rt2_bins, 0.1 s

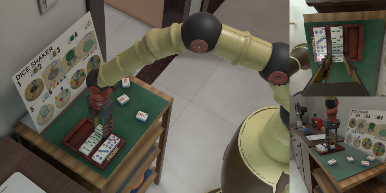R 664 146 61, 0 0 -100, 99 -15 0, 41. Camera 197 887 1396, 23 -56 -79, -90 -42 4

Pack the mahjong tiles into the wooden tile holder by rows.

0 128 127 126 128 128 128 187
